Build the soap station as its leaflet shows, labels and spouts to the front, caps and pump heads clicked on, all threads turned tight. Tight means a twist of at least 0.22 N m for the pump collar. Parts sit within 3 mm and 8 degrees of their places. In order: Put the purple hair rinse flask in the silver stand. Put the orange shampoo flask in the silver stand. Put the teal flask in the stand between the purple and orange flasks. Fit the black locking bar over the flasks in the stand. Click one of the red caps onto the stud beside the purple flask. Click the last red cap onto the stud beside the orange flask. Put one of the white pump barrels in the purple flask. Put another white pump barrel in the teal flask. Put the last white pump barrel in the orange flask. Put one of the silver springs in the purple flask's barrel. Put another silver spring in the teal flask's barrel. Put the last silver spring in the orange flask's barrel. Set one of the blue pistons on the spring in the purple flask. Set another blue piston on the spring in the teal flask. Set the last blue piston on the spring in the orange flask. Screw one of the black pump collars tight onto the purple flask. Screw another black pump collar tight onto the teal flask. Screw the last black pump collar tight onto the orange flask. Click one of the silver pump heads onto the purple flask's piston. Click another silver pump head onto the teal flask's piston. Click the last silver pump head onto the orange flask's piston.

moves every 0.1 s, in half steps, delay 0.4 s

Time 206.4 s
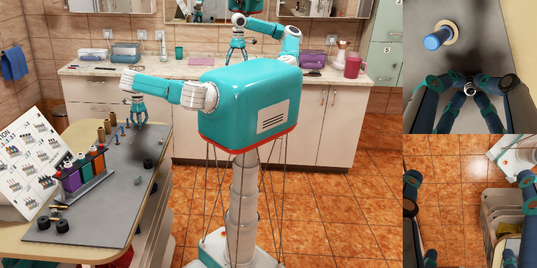C528 R544639721499600499423499437126t500427623i572500623m500572623r428500623e614607725 L415709672500600500470500596017t500515623i515500624m500485623r484500623e423627606

Lt500491495i485500491m500514492r514500492
L502496499t500486491i478500485m500521486r521500486
L502480499t500485490i477500484m500522485r522500485
L502458499
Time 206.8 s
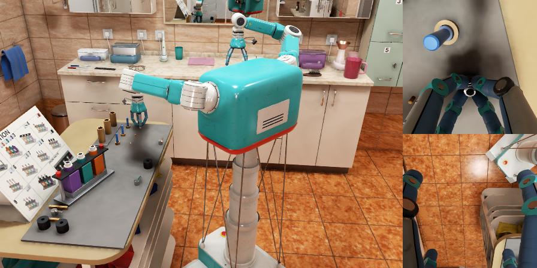C528 R544639721499600499423499437126t500427623i572500623m500572623r428500623e614607725 L415709672500600500470500596010t500511624i511500625m500488624r487500624e423627606

L500432497t500486491i478500485m500521486r521500486
L497414487
L486420452
L477438412
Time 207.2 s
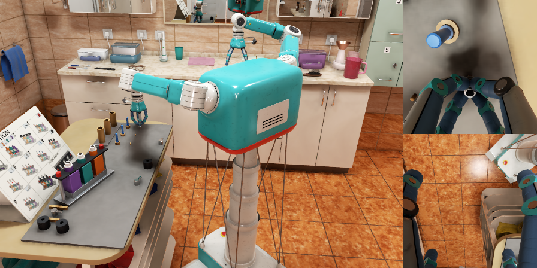C528 R544639722499600499423499437126t500427623i572500623m500572623r428500623e614607725 L415706672500600500470500596007t500510622i509500623m500489623r489500622e423626606

L471456389498500494500
L468466382493500488500e472468399
L469472383491500486500
L469470383493500485500
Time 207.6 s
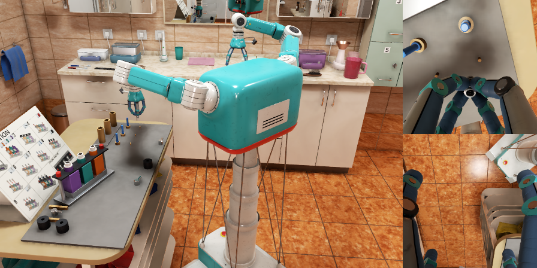C528 R544639722499600499423499437126t500427623i572500623m500572623r428500623e614607725 L413690666500600500471500596007t500510622i509500623m500489623r489500622e419616599

L468470382493500485500
L468470379493500485500
L469470380491500486500
L469472383491500486500
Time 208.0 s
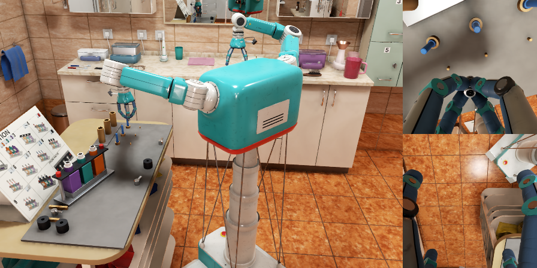C528 R544639722499600499423499437126t500427623i572500623m500572623r428500623e614607725 L407683640508600496471506595007t500510622i509500623m500489623r489500622e413609577

L468472382493500485500
L468470382493500485500
L469470380494500489500
L469470380495500494500
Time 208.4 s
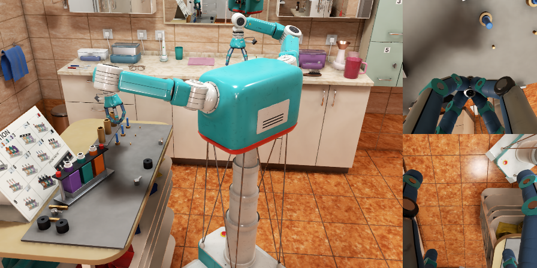C528 R544639721499600499423499437126t500427623i572500623m500572623r428500623e614607725 L400677614518598491472514595007t500510622i509500623m500489623r489500622e413606555

L469470380
L469472383
L473474391
L478480410
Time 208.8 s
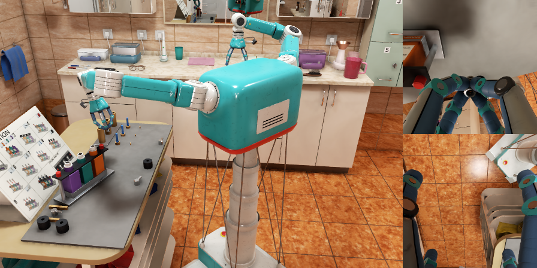C528 R544639721499600499423499437126t500427623i572500623m500572623r428500623e614607725 L393672588527596488473520594007t500510622i509500623m500489623r489500622e417605538

L486502445
L494522477
L499518493
L502506499
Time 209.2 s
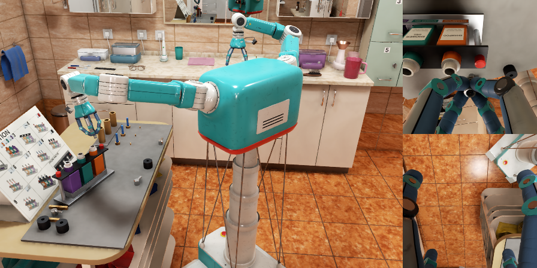C528 R544639721499600499423499437126t500427623i572500623m500572623r428500623e614607725 L387666564527595487473520594007t500510622i509500623m500489623r489500622e424604524

hold
hold
L502504499501500502500
L505508496503500503500
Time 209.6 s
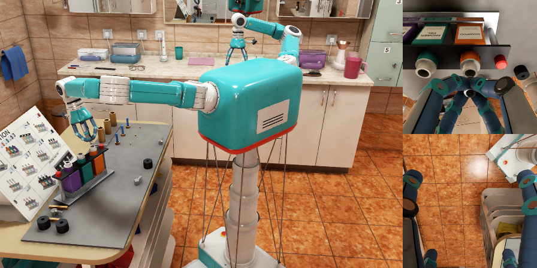C528 R544639721499600499423499437126t500427623i572500623m500572623r428500623e614607725 L386669559527595487473521594007t500510622i509500623m500489623r489500622e426604521

L505508496503500503500
L502508499
L498504501
L496502501
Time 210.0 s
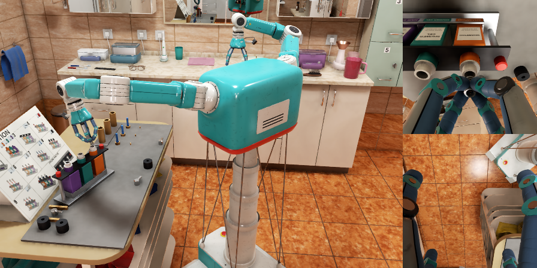C528 R544639721499600499423499437126t500427623i572500623m500572623r428500623e614607725 L386670559527596487473520594007t500510622i509500623m500489623r489500622e426605521

L497502500
L500502500501500502500
L504500499505500509500
L507500496508500516500
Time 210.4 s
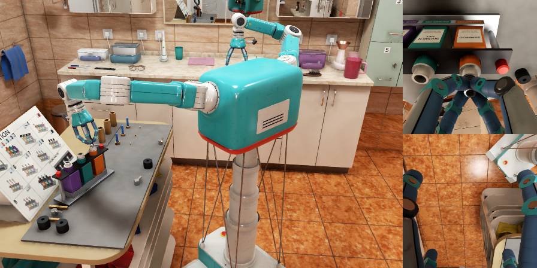C528 R544639721499600499423499437126t500427623i572500623m500572623r428500623e614607725 L386672559526596488473519594007t500510622i509500623m500489623r489500622e426605520

L505498496506500513500
hold
hold
hold
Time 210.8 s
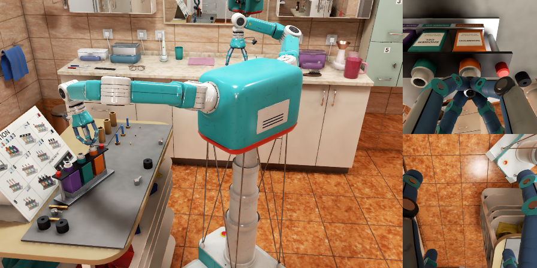C528 R543639721499600499423499437126t500427623i572500623m500572623r428500623e614607725 L386673559521597490472516595007t500510622i509500623m500489623r489500622e427605519

hold
hold
L506502495508500516500
L511504494515500531500t500489494i483500490m500516491r516500491e547502446
